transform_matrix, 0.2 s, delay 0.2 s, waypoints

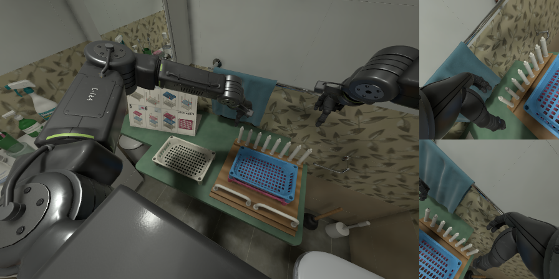R 580 -90 390, -1 0 -100, 100 7 -1, 63, tips 13 1 105, 20 75 106, 5 78 105, -8 33 56, -18 32 50. L 579 135 269, 0 0 -100, -97 22 0, 64, tips 13 -1 105, 20 -75 106, 5 -78 105, -9 -33 56, -18 -33 50. Base. Head 28 52. Camera 121 37 707, 54 29 -79, 48 -88 0
right matrix: -0.071 0.997 -0.005 0.580 0.997 0.071 -0.004 -0.090 -0.004 -0.005 -1.000 0.390; gripper: 0.063; thumb: 0.013 0.001 0.105; index: 0.020 0.075 0.106; middle: 0.005 0.078 0.105; ring: -0.008 0.033 0.056; little: -0.018 0.032 0.050
left matrix: -0.224 -0.974 -0.001 0.579 -0.974 0.224 -0.001 0.135 0.001 0.000 -1.000 0.269; gripper: 0.064; thumb: 0.013 -0.001 0.105; index: 0.020 -0.075 0.106; middle: 0.005 -0.078 0.105; ring: -0.009 -0.033 0.056; little: -0.018 -0.033 0.050
base: 0.000 0.000 0.000
head: 0.495 0.902

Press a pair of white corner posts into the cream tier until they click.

right matrix: -0.167 0.986 0.001 0.602 0.986 0.167 0.000 -0.112 0.000 0.001 -1.000 0.338; gripper: 0.042; thumb: 0.013 0.013 0.105; index: 0.020 0.064 0.106; middle: 0.005 0.066 0.105; ring: -0.009 0.034 0.055
left matrix: -0.230 -0.973 -0.005 0.597 -0.973 0.230 -0.008 0.135 0.009 0.003 -1.000 0.246; gripper: 0.043; thumb: 0.013 -0.013 0.105; index: 0.020 -0.064 0.106; middle: 0.005 -0.066 0.105; ring: -0.009 -0.034 0.055; little: -0.018 -0.032 0.051
